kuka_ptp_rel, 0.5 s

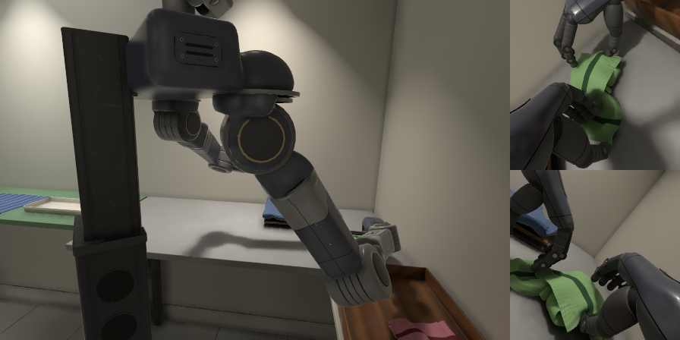R joints 21 39 -59 53 103 -21 -75, 655 -5 833, 41 40 -82, 59 57 57, 54, tips 15 15 125, 21 83 126, 4 85 125, -13 84 122, -27 85 110. L joints 34 62 -91 67 67 -43 -4, 593 109 814, -3 2 -100, -78 62 4, 42, tips 15 -19 124, 21 -75 126, 3 -76 125, -13 -76 121, -28 -78 110. Torso joints 602. Base. Camera -138 -583 1259, 50 84 -21, 86 -51 2

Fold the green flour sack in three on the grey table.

R: PTP_REL {A1 1.94, A2 -0.65, A3 -1.82, A4 2.38, A5 -2.23, A6 0.42, A7 2.62}
R: GRIP(46.7)
R: SET_thumb({thumb_x -0.1, thumb_y 7.4, thumb_z -0.4})
R: SET_index({index_x 0.0, index_y -5.5, index_z -0.5})
R: SET_middle({middle_x 0.1, middle_y -4.6, middle_z 0.1})
R: SET_ring({ring_x 0.1, ring_y -6.5, ring_z 0.0})
R: SET_little({little_x 0.1, little_y -6.2, little_z -0.4})
L: GRIP(41.4)
